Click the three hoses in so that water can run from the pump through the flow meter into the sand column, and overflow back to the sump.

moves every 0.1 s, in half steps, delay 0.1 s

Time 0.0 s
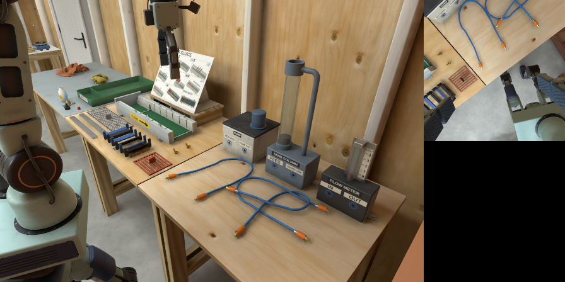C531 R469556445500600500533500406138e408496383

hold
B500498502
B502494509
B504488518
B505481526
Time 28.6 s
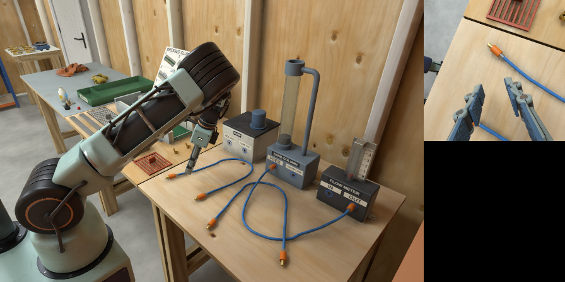C531 R477646457466594504513500599040e498540377

R463508523500462500500
R461508523500464500500
R461508523500466500500
R466506520500468500500
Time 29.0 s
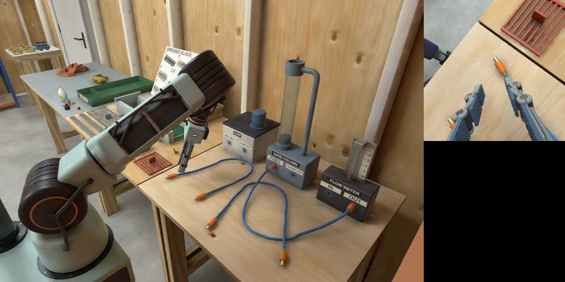C531 R468648462466594495485500599040e496545387

R473506517500472500500
R480504513500480500500
R483504508500486500500
R493500504
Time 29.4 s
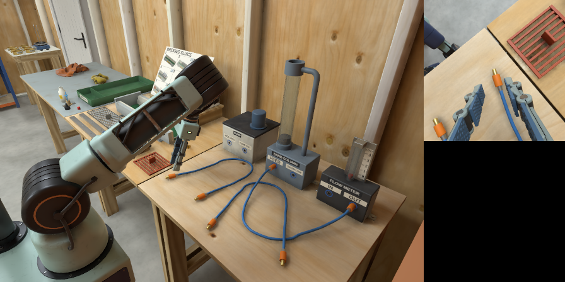C531 R462649465468594488466500594040e494548394

R498500501
hold
R500500500
R500502500
R499520498500498500500
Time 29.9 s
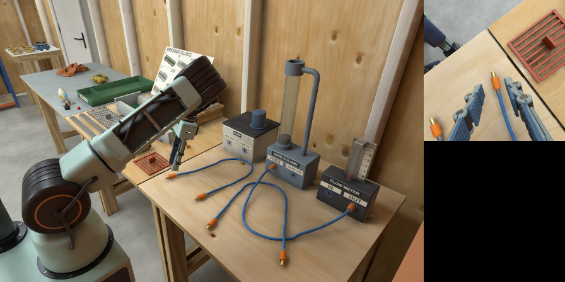C531 R462649466468594488465500594040e494548394

R495540497
R497546497
R498542499
R498534499e507522504
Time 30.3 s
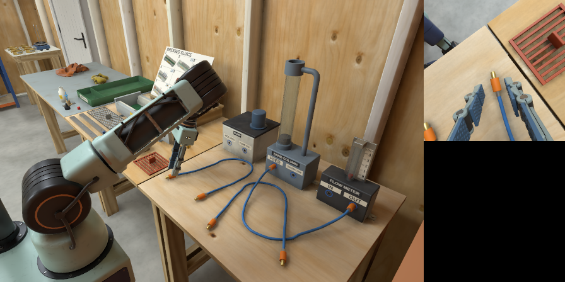C531 R461657465468594487464501593040e495553396

R500524500
R502512501
R500504500
hold
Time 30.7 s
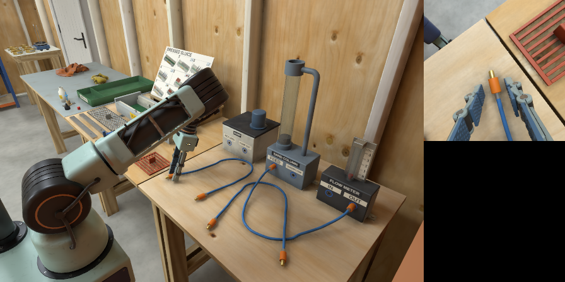C531 R461661465468594487464500593040e495555396

hold
R500502500500500500460
hold
hold
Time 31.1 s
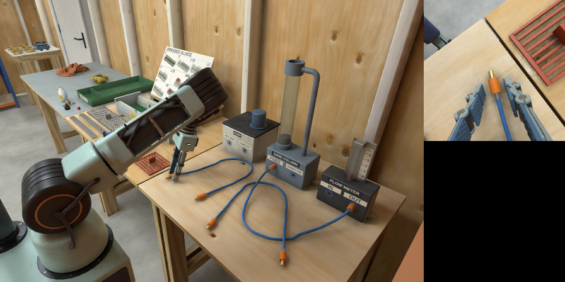C531 R461661465468594488464500593027e495555396

hold
hold
hold
hold
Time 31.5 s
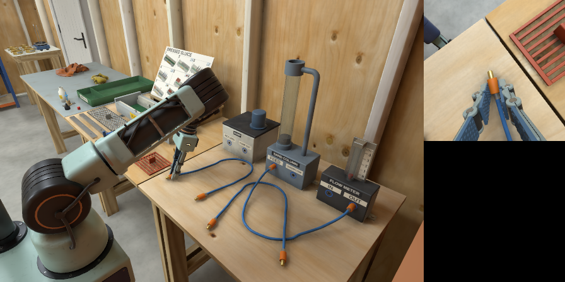C531 R461661465468594487464500593017e495555396

hold
R500486500500506500500
R500470500500512500500
R500464500500522500500
R501466502500532500500
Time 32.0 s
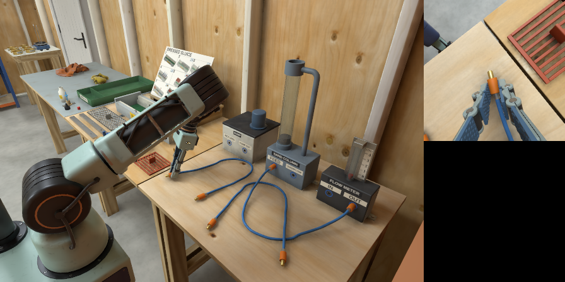C531 R461657465468594490470500595017e495551394

R505466503499538502500
R510468503499538502500
R515470504500538500500
R519474505500536500500
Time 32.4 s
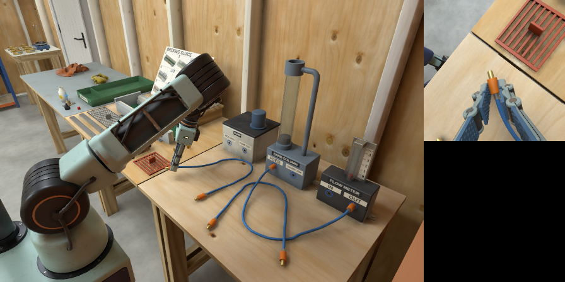C531 R463650466466594499498500600017e495543388

R525480507500536500500
R527486507499538502500
R531490508500538500500
R533492509500538500500
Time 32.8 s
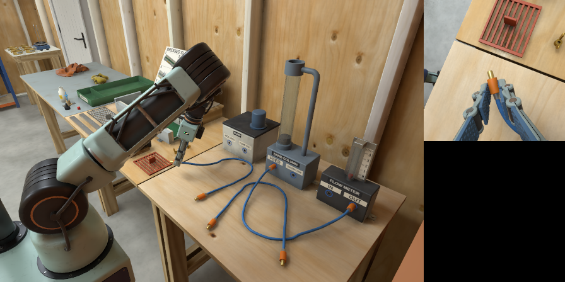C531 R468646467466594509526500596017e495539383

R533494509502536501500
R535498509502536499500
R533500509500538500500
R533500509500538500500
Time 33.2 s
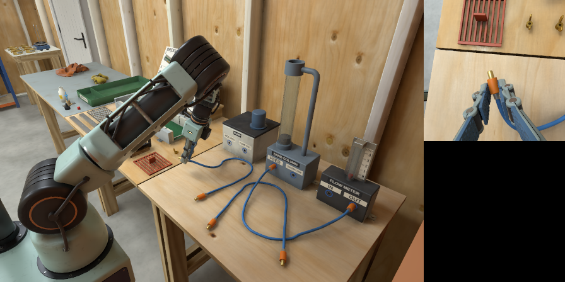C531 R476645469470594519552500585017e494535380

R533502507500536500500
R533502507501536498500
R533500509501538498500
R533500509500538500500
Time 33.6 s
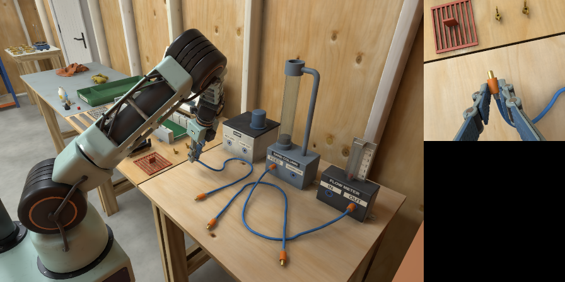C531 R483645471477594526574500567017e491532379

R535500509500536500500
R535502507500536500500
R533500507501538498500
R533500509501538498500
